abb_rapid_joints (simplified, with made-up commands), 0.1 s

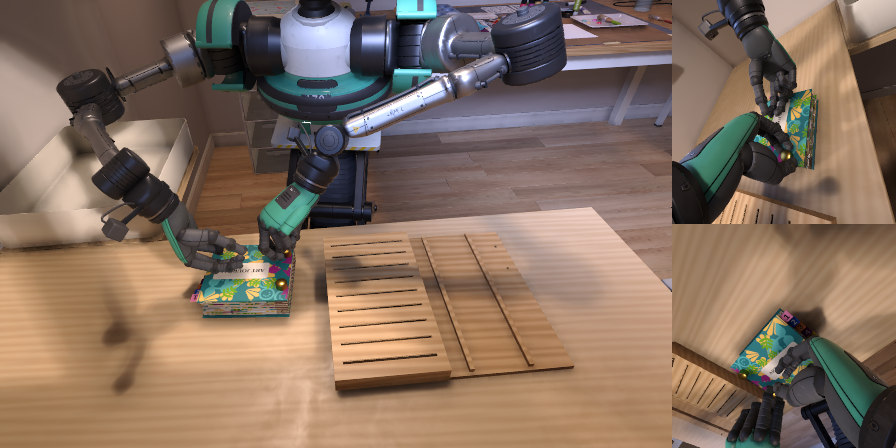R joints 86 55 -78 99 -72 72 -60, 506 -92 82, -15 92 -35, 6 -35 -94, 11, tips 15 34 125, 23 60 125, 7 60 125, -10 40 66, -21 39 60. L joints 122 34 -118 119 69 -38 47, 457 -20 61, -1 0 -100, -65 76 1, 13, tips 19 -32 124, 24 -59 124, 5 -62 125, -10 -43 56, -22 -42 51. Torso joints 173. Base. Camera 990 154 570, -76 -11 -64, -12 99 -3
T_ROB_R: MoveAbsJ [86.0,54.9,-78.2,99.5,-72.1,72.0,-59.9], v10, fine, tool0;
T_ROB_R: g_MoveTo 10.9;
T_ROB_R: Set_thumb [14.6,33.8,124.6];
T_ROB_R: Set_index [23.3,59.6,125.2];
T_ROB_R: Set_middle [6.6,59.6,125.0];
T_ROB_R: Set_ring [-9.6,40.3,66.1];
T_ROB_R: Set_little [-21.0,39.4,59.5];
T_ROB_L: MoveAbsJ [122.3,34.0,-118.4,118.7,69.1,-37.9,47.4], v10, fine, tool0;
T_ROB_L: g_MoveTo 13.5;
T_ROB_L: Set_thumb [19.3,-32.0,124.0];
T_ROB_L: Set_index [23.6,-58.9,124.4];
T_ROB_L: Set_middle [4.8,-62.2,125.1];
T_ROB_L: Set_ring [-10.2,-42.8,56.2];
T_ROB_L: Set_little [-22.1,-41.6,50.7];
Set_torso [173.1];
Set_base [0.0,0.0,0.0];

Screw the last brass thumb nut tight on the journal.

T_ROB_R: MoveAbsJ [85.3,55.0,-78.3,99.1,-71.6,71.5,-60.8], v40, fine, tool0;
T_ROB_R: g_MoveTo 14.6;
T_ROB_R: Set_thumb [14.7,33.9,124.2];
T_ROB_R: Set_middle [7.1,67.1,126.4];
T_ROB_R: Set_ring [-9.7,40.4,65.7];
T_ROB_R: Set_little [-20.8,39.4,59.7];
T_ROB_L: MoveAbsJ [122.2,34.0,-118.4,118.6,69.2,-37.9,47.2], v10, fine, tool0;
T_ROB_L: g_MoveTo 19.4;
T_ROB_L: Set_thumb [19.2,-29.8,123.4];
T_ROB_L: Set_index [23.7,-61.8,124.4];
T_ROB_L: Set_middle [4.8,-64.2,124.2];
T_ROB_L: Set_ring [-10.6,-42.3,56.7];
T_ROB_L: Set_little [-21.8,-41.6,50.6];
Set_base [0.0,0.1,0.0];
